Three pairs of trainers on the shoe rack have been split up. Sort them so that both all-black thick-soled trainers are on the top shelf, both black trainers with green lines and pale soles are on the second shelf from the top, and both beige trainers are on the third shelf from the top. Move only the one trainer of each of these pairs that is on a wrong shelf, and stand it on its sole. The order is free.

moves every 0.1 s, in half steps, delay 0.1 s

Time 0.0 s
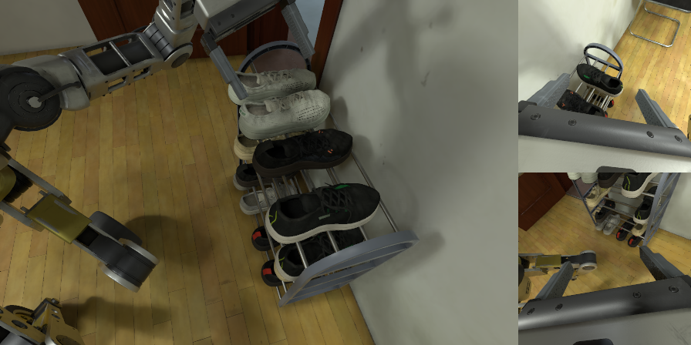C559 R445598237532563571588507454110e378605166 L510567331553566447420519443110e455592388

hold
R500494500 L500494500
R500480500e500482500 L500480500e500480500
R500464500e500464500 L500464500e500464500
R500454500e500454500 L500454500e500454500
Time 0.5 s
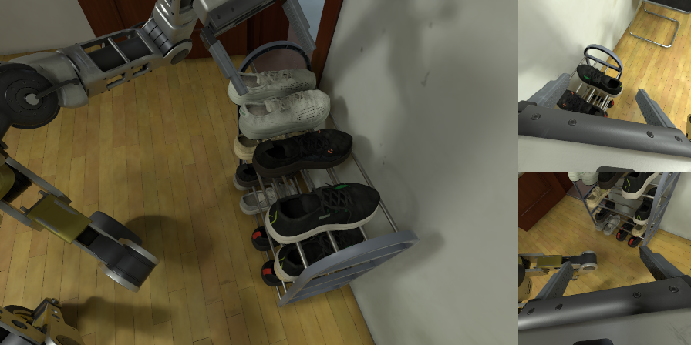C559 R445593237532563571588507454110e378601166 L510562331553566446420519443110e455588388

R500454500e503454499 L500454500e499452502
R500458500e500460500 L500458500e500458500
R500472500e495468502 L500472500e502474496
hold
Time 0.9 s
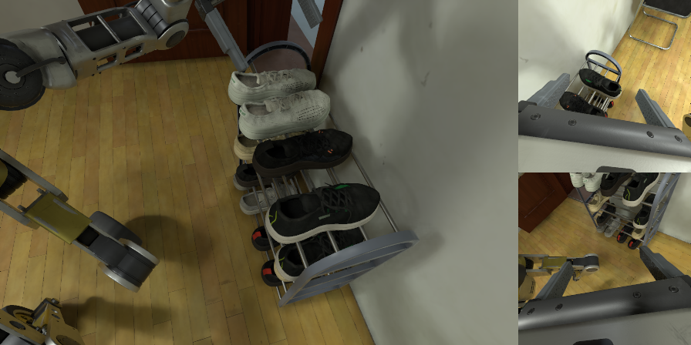C559 R445584237532563571588507454110e378592166 L510553331553566447420519443110e455579388

hold
hold
hold
hold
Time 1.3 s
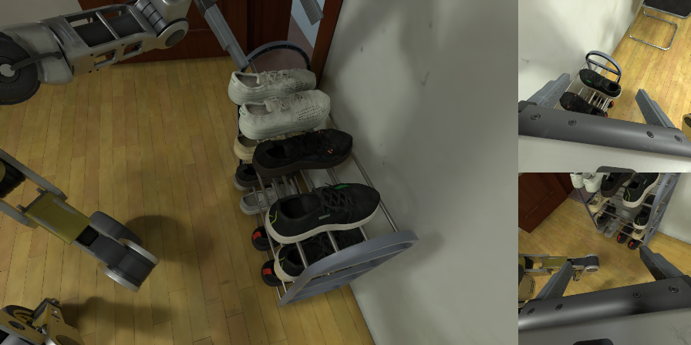C559 R445585237532563571588507454110e378592166 L510553331553566447420519443110e455579388

L499514490499492506500
L496532478497484514500
L495554463495474522500
L494572453492466527500
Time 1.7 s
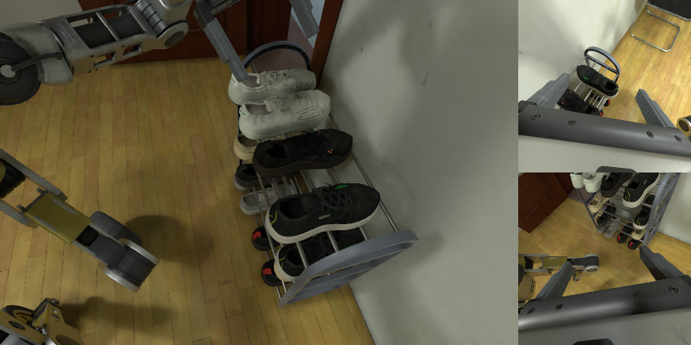C559 R445584237532563571588507454110e378592166 L509562325552571452428507431110e454580388

L489584449491462529500
L486590449488460530500
L484594450486458529500
L482598454485458528500
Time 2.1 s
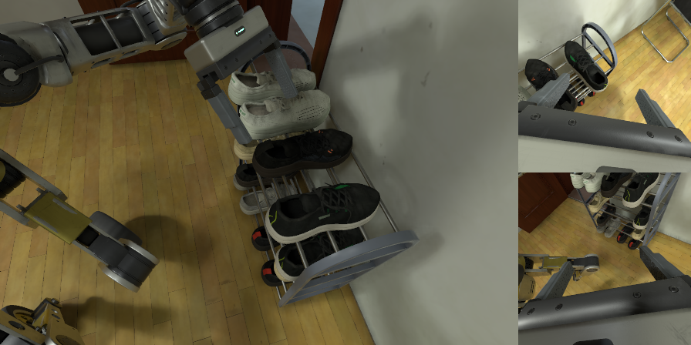C559 R445584237532563571588507454110e378592166 L506582314549578462452487413110e454581388

L481600460481458526500
L480604466480458524484
L478606474480458521500
L477606483479458518476
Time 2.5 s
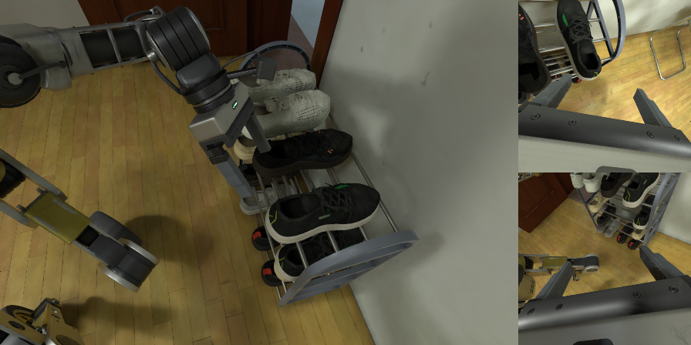C559 R445584237532563571588507454110e378592166 L502602308547581465481470406094e451591386

L476606494476460514500
L473604504475460512500
L471602516475460509500
L471600528473462508500
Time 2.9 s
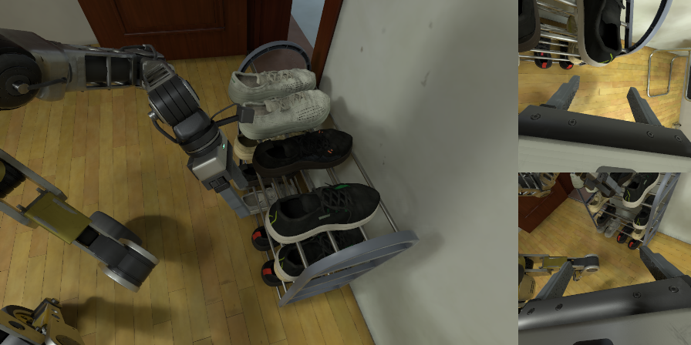C559 R445584237532563571588507454110e378592166 L496628309551578464516450415080e432610383

L470594543472464505500
L472590555473464504500e347524488
L474584565473466504500
L474578573471468503500
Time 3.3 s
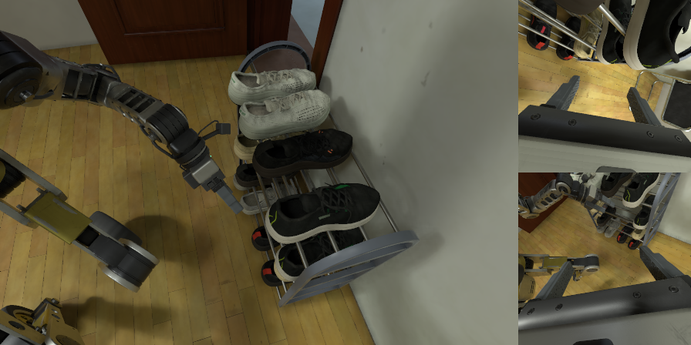C559 R445584237532563571588508454110e378592166 L490645319557573462536436432080e400616380

L478570579471470503500
L481564585471470503500
L484556592473470504500e450460512
L486550597473468504500
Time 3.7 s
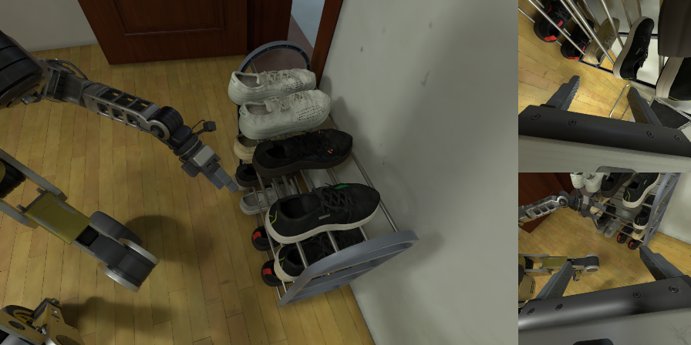C559 R445584237532563571588507454110e378592166 L486659338564566461550425457080e383610380

L490544602475466505500e474480502
L495540606476464507500e473510474
L495534606474462511500e482518474
L496526605474462511500
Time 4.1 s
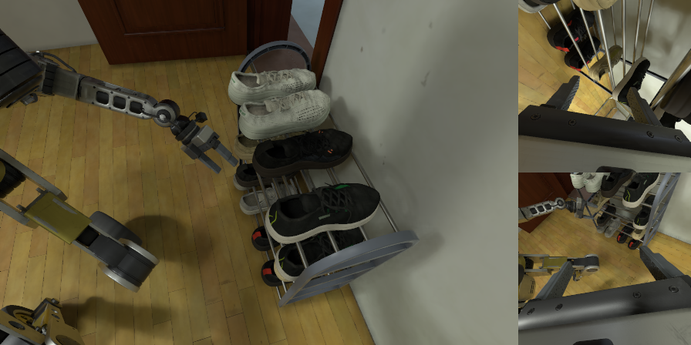C559 R445585237532563571588507454110e378592166 L484669364571563468564423491080e378609378

L496520605475464512500
L495516597478468511500
L497512573482476508500
L498508549488484505500
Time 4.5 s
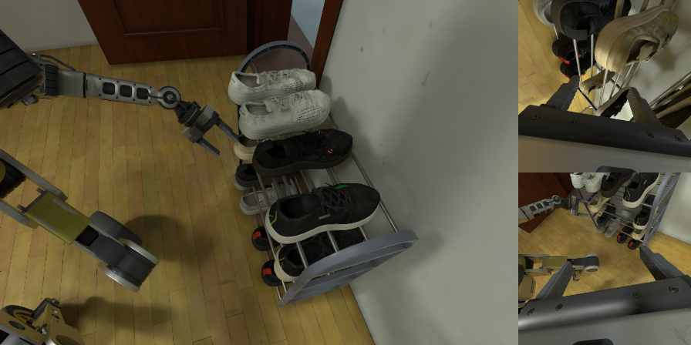C559 R445584237532563571588507454110e378592166 L483672382573563473568428515080e379610378

L500504525
L501500507499498502500
hold
hold
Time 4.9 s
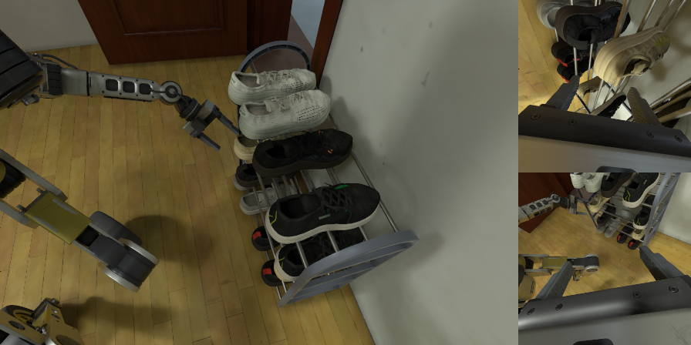C559 R445584237532563571588507454110e378592166 L483672385573564474568430519080e380610378

L514510499
L529520497500498500500
L535526494
L536530492
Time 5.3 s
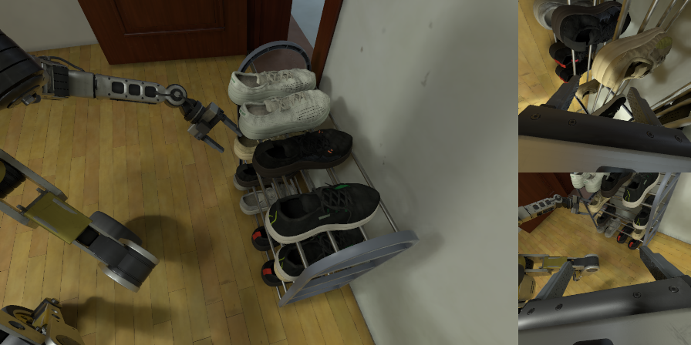C559 R445584237532563571588507454110e378592166 L488676384573563475568430520080e384612379

L534530491
L531530489
L525526491
L521522491
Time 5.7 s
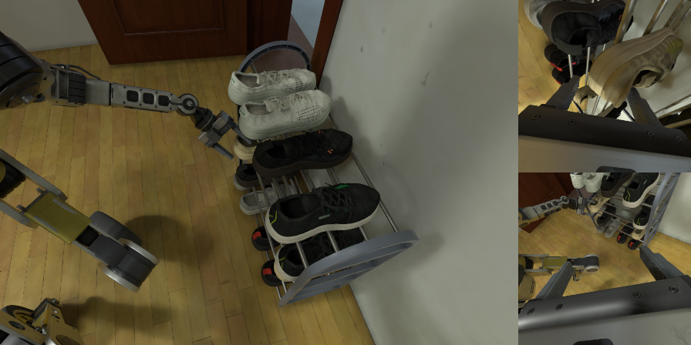C559 R445584237532563571588507454110e378592166 L495683382573563475568429520080e392617378

L512512495
hold
L501508498501500503460
L501506498501500503460
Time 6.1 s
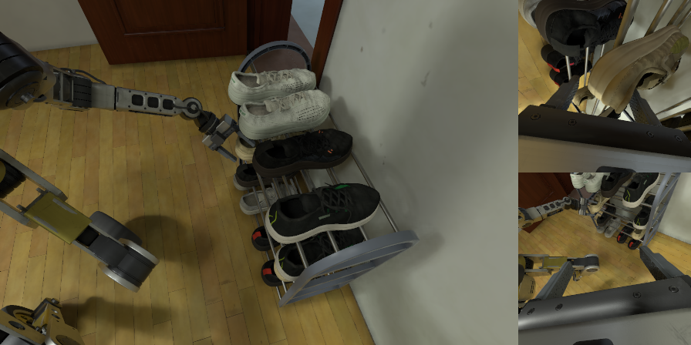C559 R445584237532563571588507454110e378592166 L496683381574563475567429520080e393618377

L500504500501500503460
L490516497501500507479
L496510500
hold
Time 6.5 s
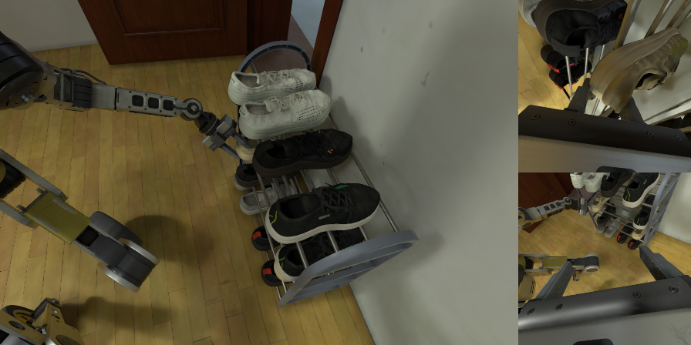C559 R445584237532563571588507454110e378592166 L497683381574563476567429520042e393618377

L500500500502500496490
L500494500504500488490
L502484501506500481490
L505472503508500477500
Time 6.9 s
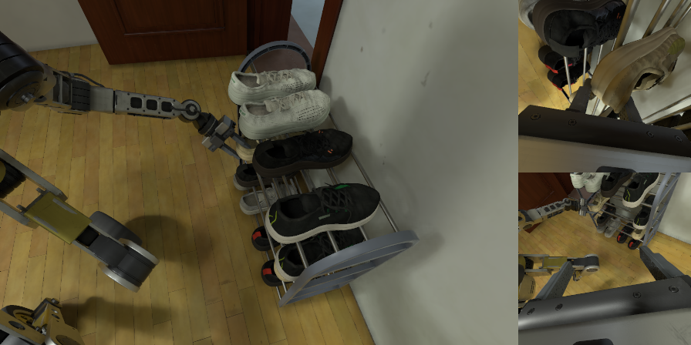C559 R445584237532563571588507454110e378592166 L497682382579557477561422518039e391620373

L506468501508500477500
L504470500504500480490
L502478501504500484500
hold
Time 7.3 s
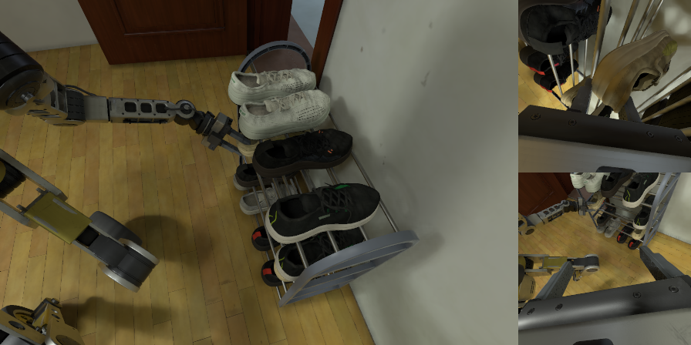C559 R445584237532563571588507454110e378592166 L497677382585548479551415515037e389623368

hold
L500498500
L500498500499500497490
hold
hold
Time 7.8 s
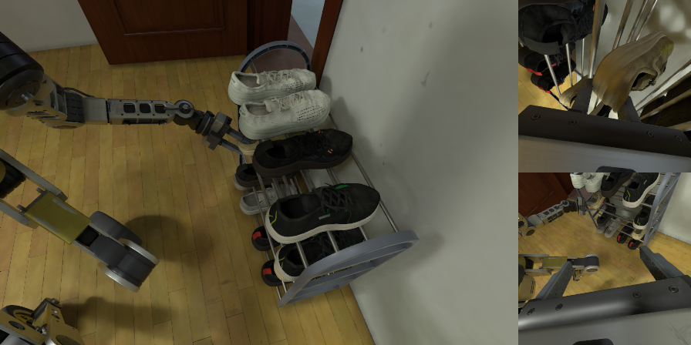C559 R445584237532563571588507454110e378592166 L497676382586547479550415515035e389624367

L481494490502504501500
L460490478501508503500
L440486468499510506500
L427482458498512508490e438468493
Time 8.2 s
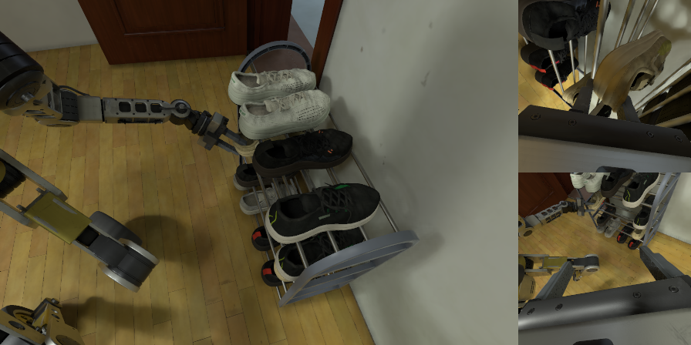C559 R445584237532563571588508454110e378592166 L492675379584549476553416513034e382620368

L415480452498514508500e431464485
L408482448499516506500e429462480
L404486446499518506500e430460474
L402490442497518505500e436460467
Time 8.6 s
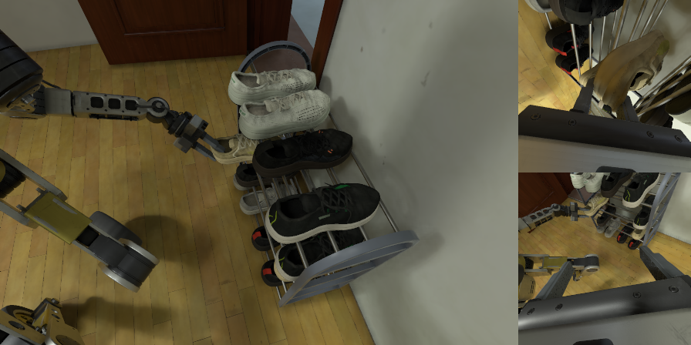C559 R445585237532563571588508454110e378592166 L472672368577555467560420508033e366611364

L404504441497518505500e443474451
L411524442499518506500e457492440
L433556448500516509490e484510455
L463582455499512511500e512526477
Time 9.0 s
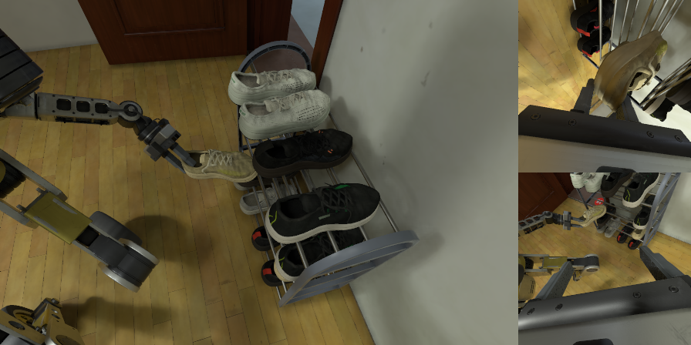C559 R445584237532563571588507454110e378592166 L453675356568559457565424500032e357608354

L507592463499508506500e540548494
L546588470501502503500e560560498
L573576478501498498500
L588562484501494494500
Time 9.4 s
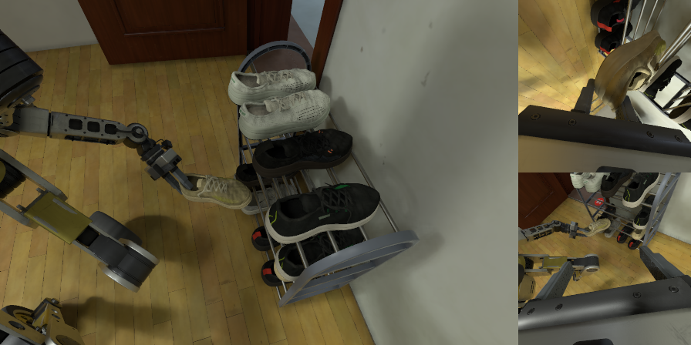C559 R445584237532563571588507454110e378592166 L456694348563562453569428498031e369620354

L598554492500492491500
L601548498500488491500
L602544501501486489500
L602540501502484488500
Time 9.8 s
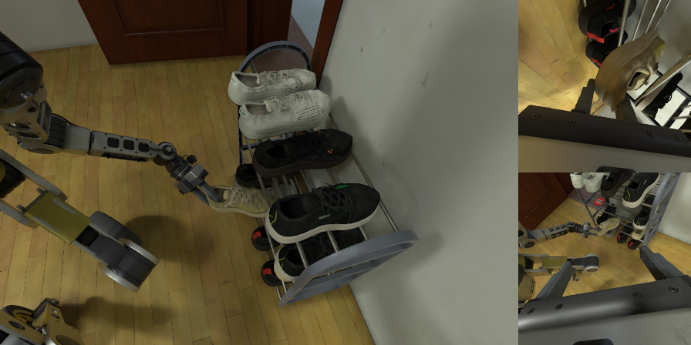C559 R445584237532563571588507454110e378592166 L480708346570558459565424503030e388631350

L599538502503482486500
L593536496501482485500
L583532486501480485490
L570530476503480486500
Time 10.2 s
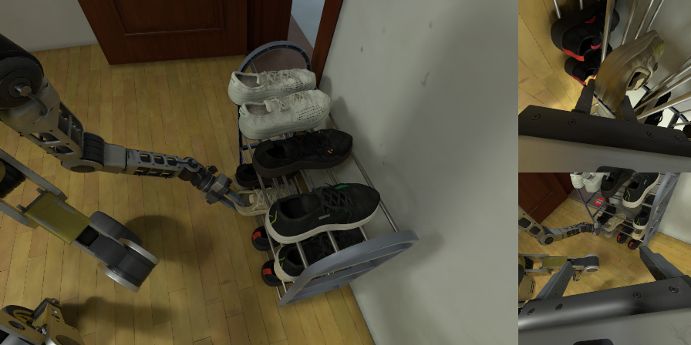C559 R445584237532563571588507454110e378592166 L499715346580552468557418510030e410637341

L549532472503482490500
L533530477504486493500
L516530488
L506524494501498498500
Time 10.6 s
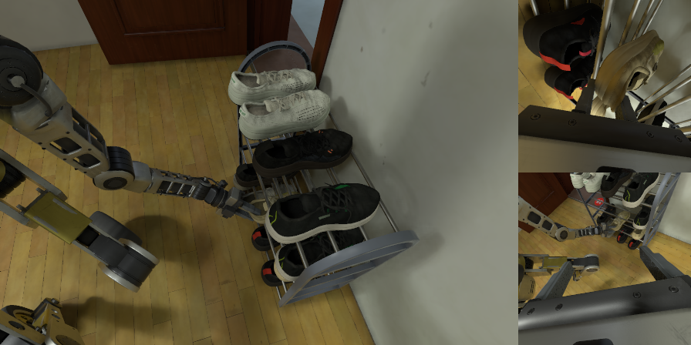C559 R445584237532563571588507454110e378592166 L509722341586547480550415515030e427636335

hold
L498502499501500498500
hold
L500498500
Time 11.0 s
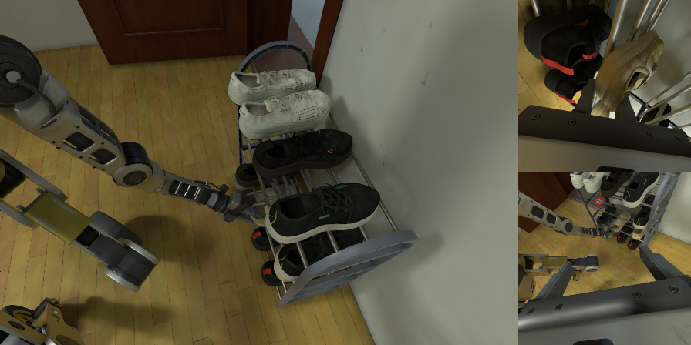C559 R445584237532563571588507454110e378592166 L509725340586547480550415516029e432635337

L502496501500500500510
L502498501
L498500499501500498506
hold
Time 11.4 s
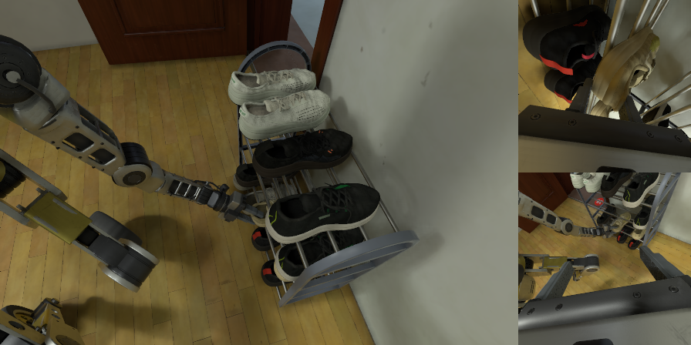C559 R445584237532563571588507454110e378592166 L509725341586547480550415515040e431635337

L498502499500500500508
hold
L500502500
hold
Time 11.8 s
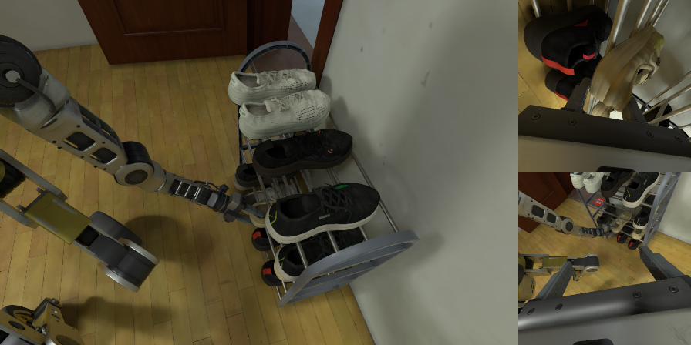C559 R445584237532563571588507454110e378592166 L509725340586547480550415515048e432635337

L497502501499500502532
L491502504498502508500
L488492505497502514500
L479480509494500519500
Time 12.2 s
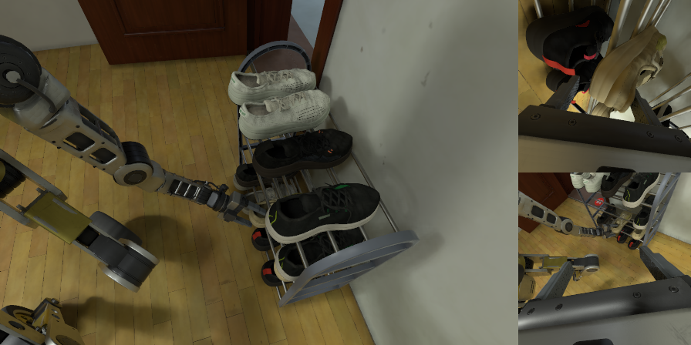C559 R445584237532563571588508454110e378592166 L507725341583552479555418516080e425637336

L469470511492498523500
L454464509493498521500
L443460505493498517500e407480579
L446466503
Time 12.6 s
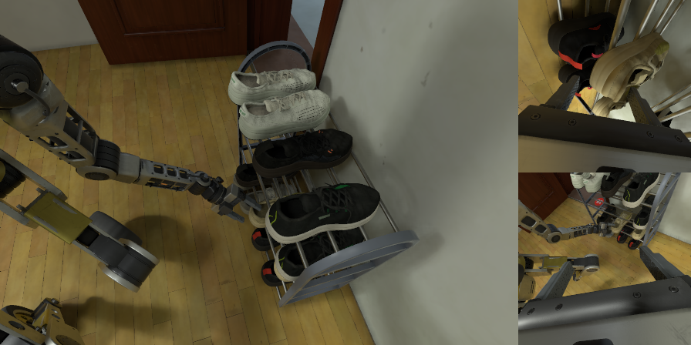C559 R445584237532563571588508454110e378592166 L498718344574563477567428519080e403635348

L460476499496500503500
L478488499
hold
hold
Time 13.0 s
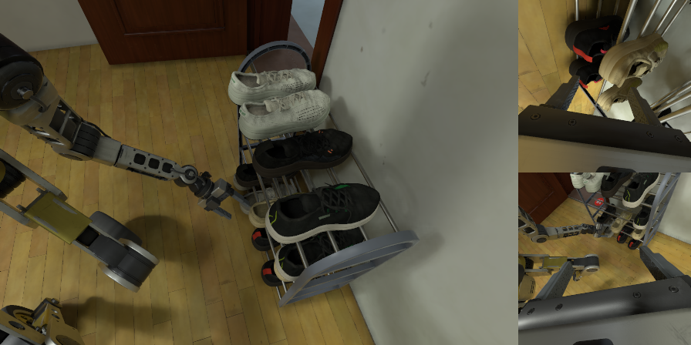C559 R445584237532563571588508454110e378592166 L492715343573564477568429520080e397633352

hold
hold
Le504496514
Le505492523
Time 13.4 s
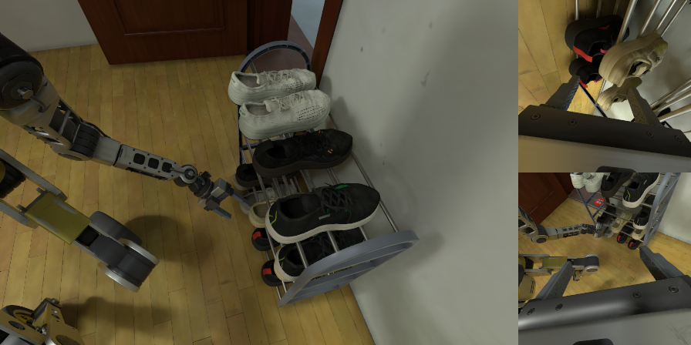C559 R445584237532563571588507454110e378592166 L492715343574563476568429521080e397633353

L501496503499500497500
L503482511496500491500
L508462515490500481500
L508432518487500470500
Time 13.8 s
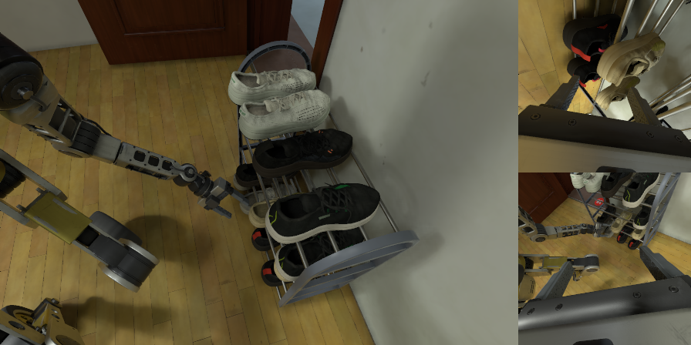C559 R445584237532563571588507454110e378592166 L492712345576559475564427522080e395633351

L506406515487496466500e458494482
L499398502493488476500e439478508
L496400486499480490507e434464537
L495408477504476502500
